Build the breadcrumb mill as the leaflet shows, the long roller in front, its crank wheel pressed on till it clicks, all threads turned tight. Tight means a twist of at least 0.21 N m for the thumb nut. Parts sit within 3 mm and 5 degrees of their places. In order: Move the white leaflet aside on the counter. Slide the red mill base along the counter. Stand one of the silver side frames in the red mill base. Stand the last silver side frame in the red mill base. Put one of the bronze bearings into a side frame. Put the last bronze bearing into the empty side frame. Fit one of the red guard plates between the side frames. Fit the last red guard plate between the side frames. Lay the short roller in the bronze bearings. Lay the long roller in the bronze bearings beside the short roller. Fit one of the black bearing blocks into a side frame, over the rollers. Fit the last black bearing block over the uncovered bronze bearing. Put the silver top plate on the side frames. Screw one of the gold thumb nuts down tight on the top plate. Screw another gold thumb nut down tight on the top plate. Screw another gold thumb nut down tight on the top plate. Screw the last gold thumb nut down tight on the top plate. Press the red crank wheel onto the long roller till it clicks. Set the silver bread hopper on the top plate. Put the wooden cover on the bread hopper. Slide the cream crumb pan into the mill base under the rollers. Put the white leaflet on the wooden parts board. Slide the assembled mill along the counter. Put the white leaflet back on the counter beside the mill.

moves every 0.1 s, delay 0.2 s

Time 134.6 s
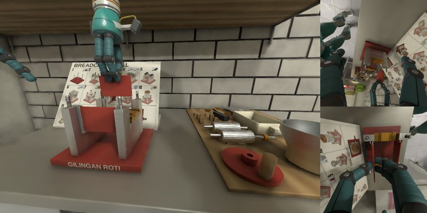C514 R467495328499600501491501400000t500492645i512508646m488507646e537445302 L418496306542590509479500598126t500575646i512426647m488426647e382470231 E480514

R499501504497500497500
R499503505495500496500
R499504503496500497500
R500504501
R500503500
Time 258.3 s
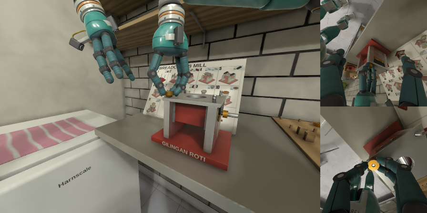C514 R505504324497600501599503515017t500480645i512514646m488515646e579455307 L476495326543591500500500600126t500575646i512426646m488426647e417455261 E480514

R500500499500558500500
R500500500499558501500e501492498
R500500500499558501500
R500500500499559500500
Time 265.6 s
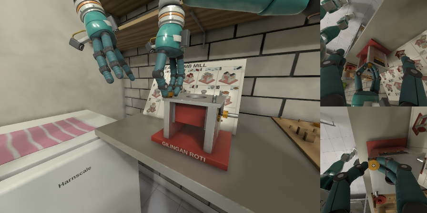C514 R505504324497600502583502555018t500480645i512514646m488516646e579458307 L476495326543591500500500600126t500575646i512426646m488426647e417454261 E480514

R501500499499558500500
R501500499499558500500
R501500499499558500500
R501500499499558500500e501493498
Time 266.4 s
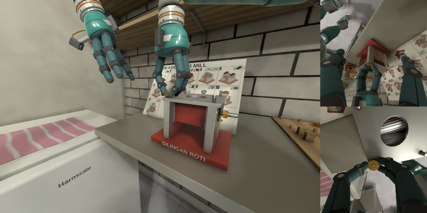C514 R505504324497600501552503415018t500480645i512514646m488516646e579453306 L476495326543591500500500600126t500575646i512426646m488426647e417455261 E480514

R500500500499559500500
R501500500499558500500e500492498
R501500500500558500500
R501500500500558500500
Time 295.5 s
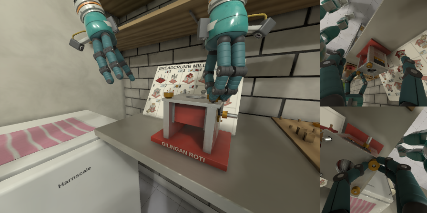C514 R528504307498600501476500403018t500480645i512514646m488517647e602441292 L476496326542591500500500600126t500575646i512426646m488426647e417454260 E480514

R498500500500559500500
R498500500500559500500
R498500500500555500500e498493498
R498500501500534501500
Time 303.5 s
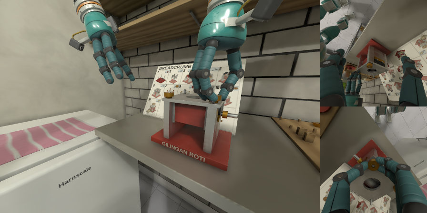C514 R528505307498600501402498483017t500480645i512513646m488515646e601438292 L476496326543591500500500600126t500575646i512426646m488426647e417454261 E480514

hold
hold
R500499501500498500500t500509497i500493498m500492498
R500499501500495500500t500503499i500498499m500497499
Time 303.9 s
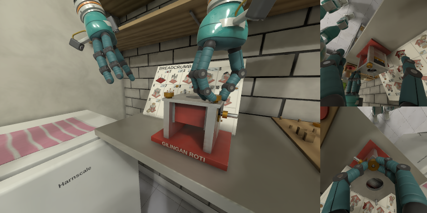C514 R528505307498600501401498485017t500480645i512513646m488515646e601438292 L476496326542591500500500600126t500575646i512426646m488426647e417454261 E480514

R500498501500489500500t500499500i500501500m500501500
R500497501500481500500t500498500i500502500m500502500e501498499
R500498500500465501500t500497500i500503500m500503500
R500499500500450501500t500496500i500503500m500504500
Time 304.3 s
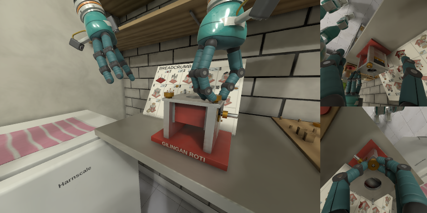C514 R528504307498600501405498469021t500478645i512515647m488517647e601438292 L476495326542591500500500600126t500575646i512426646m488426647e417454261 E480514

R500500500500443500500t500494500i500509500m500507500
R500500500500441500500t500496500i500508500e500502501
R500501500500441500500t500499500
R500500500501441500500t500502500
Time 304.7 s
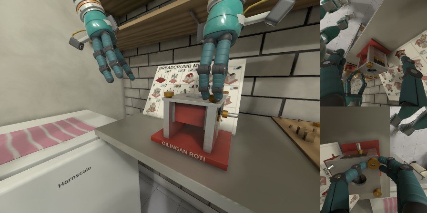C514 R528503307497600500465499406034t500472646i512523647m488523647e602440292 L476495326542591500500500600126t500575646i512426646m488426647e417454261 E480514

R500501499501441500500
R500500500500442500500
R500500500500442500500e500505502
R499500500500441500500
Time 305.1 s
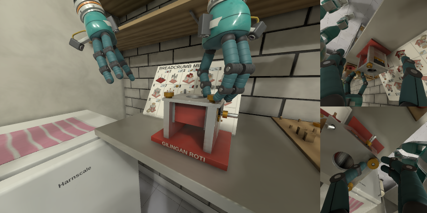C514 R528504307498600501539502408033t500474646i512525647m488524647e602443293 L476496326542591500500500600126t500575646i512426646m488426647e417454261 E480514

R500500500500441500500e500503501
R500500500500441500500
R500500500500442501500
R500501500500442501500
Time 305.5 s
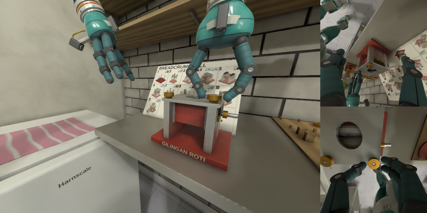C514 R528504307498600501595502470033t500474646i512525647m488524647e602444294 L476495326542591500500500600126t500575646i512426646m488426647e417454260 E480514

R500500500500441500500e501503501
R500499500501441500500
R500499500501442500500
R500501500500442500500
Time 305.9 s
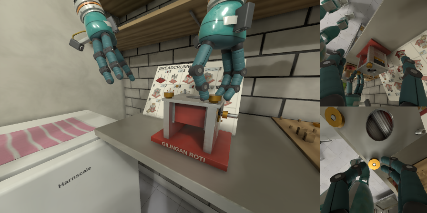C514 R527504307497600501584502554033t500474646i512525647m488524647e602447294 L476496326542591500500500600126t500575646i512426646m488426647e417454260 E480514

R500501500500441500500e500504502
R500500500500441500500
R500499500500441500500
R500499500500441500500e500504501
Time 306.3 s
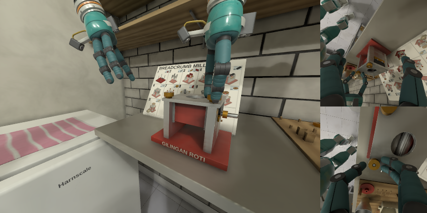C514 R528503307498600501503499600033t500474646i512525647m488524647e602449295 L476495326542591500500500600126t500575646i512426646m488426647e417454261 E480514

R500501500500442500500
R500501500500442500500
R500501500500441500500e500505502
R499501500500445501500
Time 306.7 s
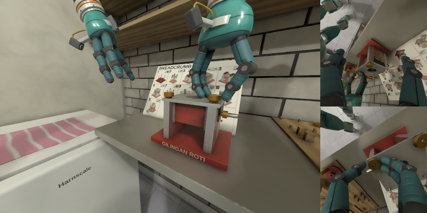C514 R528504307498600501434498575033t500474646i512525647m488524647e602451296 L476496326542591500500500600126t500575646i512426646m488426647e417454261 E480514

R499501500500466500500
R500500500500487500500
hold
hold
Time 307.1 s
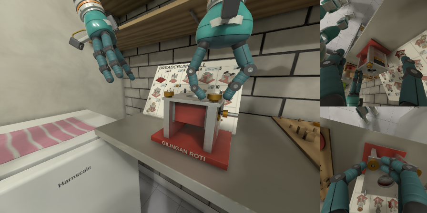C514 R527504307497600501405497531033t500474646i512525647m488524647e602452297 L476495326542591500500500600126t500575646i512426646m488426647e417454261 E480514

R500501500500502500500t500504500i500495500m500495500
R500501500500503500500t500505500
R500501500500504500500t500505500i500495500m500495500
R500501500500504500500t500505500i500494500m500495500
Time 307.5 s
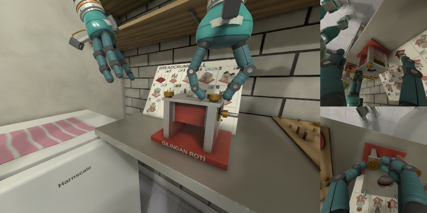C514 R527504307497600500406497533027t500477646i512522647m488521647e602452297 L476495326542591500500500600126t500575646i512426646m488426647e417454261 E480514

R500501500500504500500t500499500i500494500m500495500
R499500500500503500500t500499500i500494500m500495500
R499500500500503500500i500494500m500499500
R500500500500504500500i500494500
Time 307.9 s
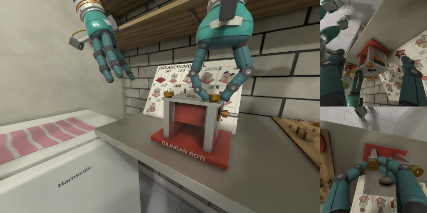C514 R527504307497600501408497538022t500478646i512515647m488517647e602452297 L476495326542591500500500600126t500575646i512426646m488426647e417454261 E480514

R501500500500510500500i500494500
R501500500500518500500t500504499i500498499m500496499
R500501500500534500500t500509497i500495497m500491497e500495498
R501501500500549500500t500514495i500491495m500488495
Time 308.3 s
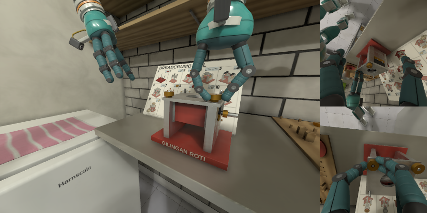C514 R527504307497600501415497552020t500477646i512512648m488517647e602452297 L476495326543591500500500600126t500575646i512426646m488426647e417454261 E480514

R501500500500557499500t500512496i500492496m500490496
R501500500499558499500t500509497i500493497m500491497
R501500500499558500500t500510497i500492497m500490497e500493498
R501500499500558500500t500511496i500491496m500489496
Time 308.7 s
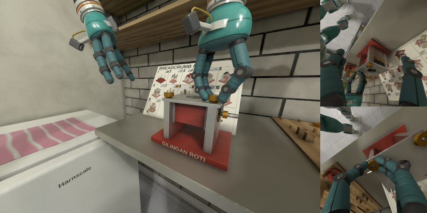C514 R527505307498600501476499597017t500480645i512512646m488516647e602451296 L476496326543590500500500600126t500575646i512426646m488426647e417454261 E480514

R501500499500558500500t500512496i500490496m500488496
R501500498500558500500
R501500498499558500500e500493497
R500500498499558500500
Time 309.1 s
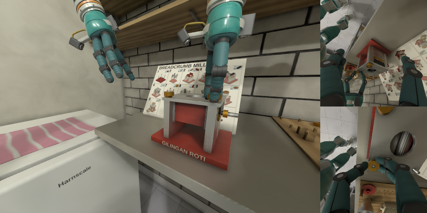C514 R527504308497600501566501575017t500480645i512512646m488516647e602448295 L476495326542591500500500600126t500575646i512426646m488426647e417454261 E480514

R500500498499558500500
R500500497499558500500
R499500497499558500500e499493498
R499500497500558500500
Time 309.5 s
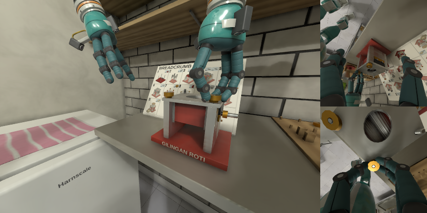C514 R528505308497600501600503499017t500480645i512512646m488516647e602446294 L476496326542591500500500600126t500575646i512426646m488426647e417454260 E480514

R499500497500558500500
R498500497499558500500
R498500498499557500500
R498500498500557500500e498493498
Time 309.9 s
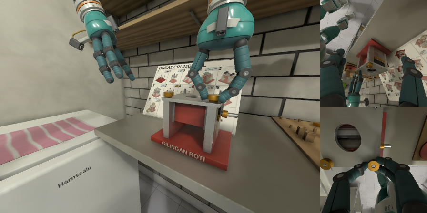C514 R528505307498600501565502424017t500480645i512512646m488516647e602444293 L476495326542591500500500600126t500575646i512426646m488426647e417454261 E480514

R497500498500558500500
R497500499500558500500
R497500499500558500500
R498500500500558501500e498494498
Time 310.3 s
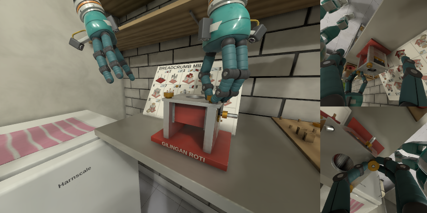C514 R528505307498600501497501400017t500480645i512512646m488516647e602442293 L476496326542591500500500600126t500575646i512426646m488426647e417454261 E480514

R498500500500558501500
R498500500500558500500
R498500501500558500500e498493498
R499500501500554500500
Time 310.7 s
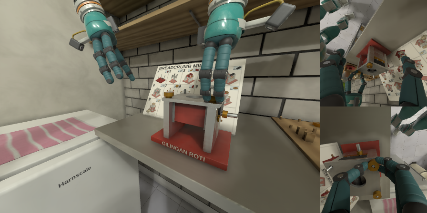C514 R528505307498600501416499446017t500480645i512512646m488516647e602440292 L476495326542591500500500600126t500575646i512426646m488426647e417454261 E480514

R499500501500534500500
R499500501500513500500
hold
hold
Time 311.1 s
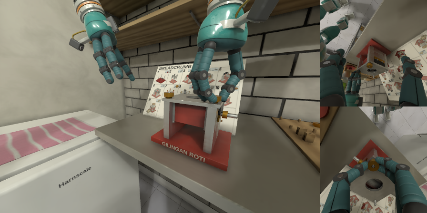C514 R528505307498600501401498484017t500480645i512512646m488516647e601438292 L476496326543591500500500600126t500575646i512426646m488426647e417454261 E480514

R500499501500498500500t500509497i500493497m500492497
R500499501500495500500t500503499i500498499m500497499
R500498501500489500500t500499500i500501500m500501500
R500497501500481501500t500498500i500502500m500502500
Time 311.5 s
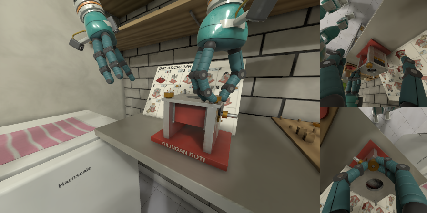C514 R528505307498600501402498480018t500479646i512513646m488516647e601438292 L476496326542591500500500600126t500575646i512426646m488426647e417454261 E480514

R500498501500466501500t500497500i500503500m500503500
R500499500500452500500t500496500i500503500m500504500
R500500500500445500500t500494500i500510500m500507500e499503502
R500500500500443500500t500496500i500510500
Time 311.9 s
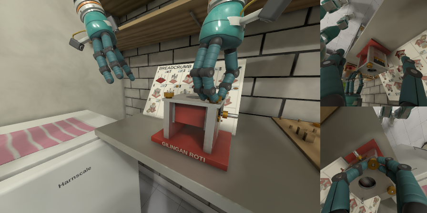C514 R528504307497600501421498439025t500476646i512516647m488519647e602440292 L476496326542591500500500600126t500575646i512426646m488426647e417454261 E480514

R500500500500444500500t500500499i500507500
R500500500501444500500t500502500
R500501500500443500500e500503501
R500500500500443500500
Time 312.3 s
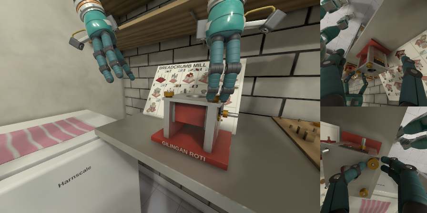C514 R528504307497600501502501400034t500474645i512525647m488525647e602442293 L476495326542591500500500600126t500575646i512426646m488426647e417454261 E480514

R499500500500444500500
R499501500500444500500
R500500500500444501500e501504501
R501500500500444501500
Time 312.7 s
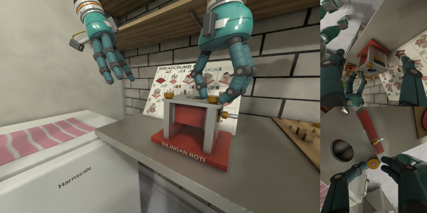C514 R527504307498600501568502427033t500474646i512525647m488525647e602444294 L476496326543591500500500600126t500575646i512426646m488426647e417455261 E480514

R500500500500444500500
R500500500501444500500
R500500500501444500500e501503501
R500500500500444500500
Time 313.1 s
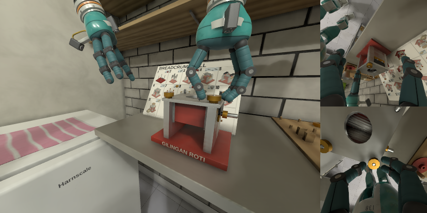C514 R527504307497600501599502511033t500474646i512525647m488525647e602446294 L476495326542591500500500600126t500575646i512426646m488426647e417454261 E480514

R500500500500443500500
R500499500500444501500e501503500
R500500500500444500500
R500500500500444500500
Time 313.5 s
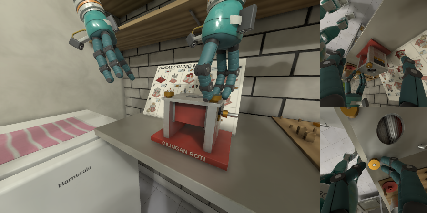C514 R528504307497600501566501575033t500474646i512525647m488525647e602448295 L476495326542591500500500600126t500575646i512426646m488426647e417454261 E480514

R500501500500443500500
R500500500500443500500e500503501
R499501500500444500500
R499501500500448501500
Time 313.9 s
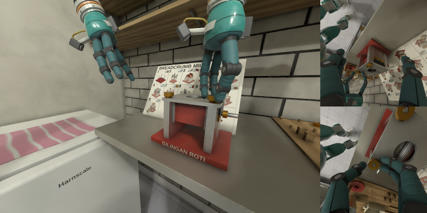C514 R528504307498600501490499599033t500474646i512525647m488525647e602450296 L476496326542591500500500600126t500575646i512426646m488426647e417454261 E480514

R500501500500467500500
R501500500500487500500
R500500500
hold
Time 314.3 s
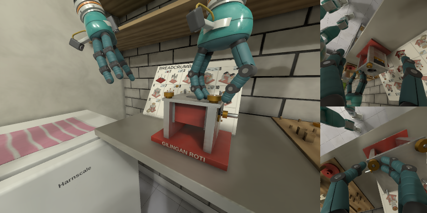C514 R528504307497600500442498582033t500474646i512525647m488525647e602452296 L476496326542591500500500600126t500575646i512426646m488426647e417454261 E480514

R500500500500501500500t500505500i500495500m500495500
R500501500500502500500i500494500m500494500
R500501500500503500500t500505500
R500501500500504500500t500505500i500494500m500494500
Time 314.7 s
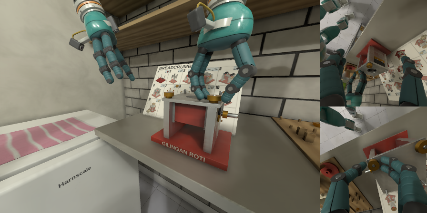C514 R527505307497600500444498583027t500478646i512522647m488522647e602452296 L476496326542591500500500600126t500575646i512426646m488426647e417454261 E480514

R500501500500504500500t500500499i500494500m500494500
R500500500500503500500t500499500i500494500m500494500
R500500500500504500500i500494499m500499499
R500500500500510500500t500506498i500496498m500494498
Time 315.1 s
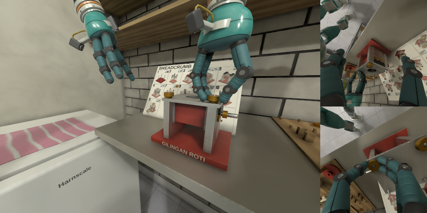C514 R527505307497600501448498586021t500478646i512515647m488517648e602452296 L476496326542591500500500600126t500575646i512426646m488426647e417454261 E480514

R500500500500518500500t500519493i500488495m500486494
R501500499500532500500t500528486i500481491m500477490e500494498
R501500500500546499500t500522490i500485493m500481492
R501500500500552499500t500522490i500483493m500479491
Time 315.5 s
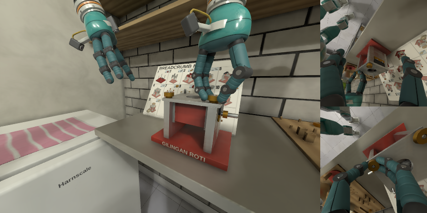C514 R527505307497600501474499596016t500481645i512513646m488517647e602451296 L476495326542591500500500600126t500575646i512426646m488426647e417454261 E480514

R501499500500553500500t500524488i500481492m500476490
R501499499499553500500t500527486i500479490m500474488e502493497
R501499499499554500500t500529485i500478490m500473488
R501499498500554500500
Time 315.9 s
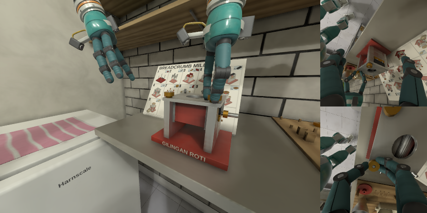C514 R527505307498600501557501582016t500482645i512513646m488517647e602448295 L476495326542591500500500600126t500575646i512426646m488426647e417454260 E480514

R501499498500554500500
R501499497499553500500
R500499497499553500500e500494498
R500499497499553500500
